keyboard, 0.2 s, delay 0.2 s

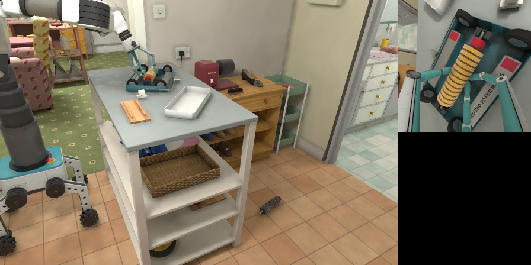R -253 427 1364, 46 89 -3, -89 46 4, 34, tips 0 -42 199, 8 12 195, -7 12 195. Base. Camera 1245, 1 49 87, 100 -2 0

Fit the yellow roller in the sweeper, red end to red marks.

> f1 z3 thumb 0 -23 4 index 3 11 2 middle -4 11 2
